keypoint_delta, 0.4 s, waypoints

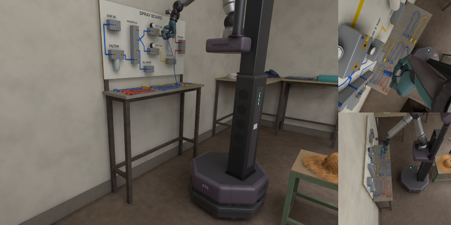R -53 -157 1565, -69 61 -39, 38 77 52, 0, tips 17 36 107, 20 52 108, 6 45 63, -10 43 56, -22 42 51. Base. Camera 996, 0 25 97, 100 -2 0

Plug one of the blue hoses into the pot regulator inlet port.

R481473507479472507479476499t501506497i500494496r500500500l501499501
